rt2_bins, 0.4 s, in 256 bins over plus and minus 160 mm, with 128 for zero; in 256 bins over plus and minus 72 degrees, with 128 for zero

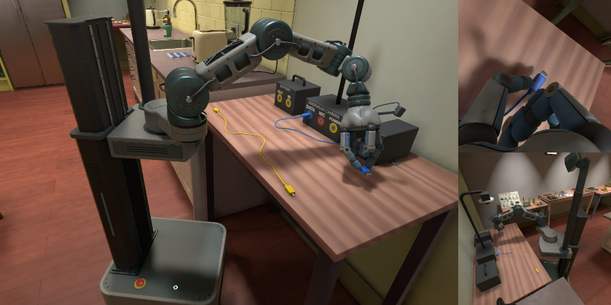R 670 -146 68, 13 -48 -87, -97 -25 0, 12, tips 0 -17 157, -23 0 94, 0 15 158, 16 0 122. Base. Camera 360 -829 482, -9 86 -51, 99 11 1

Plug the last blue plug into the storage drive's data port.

0 124 146 130 128 128 185 254 128 128 128 128 128 128 128 128 128 128 128 128 128 128 128
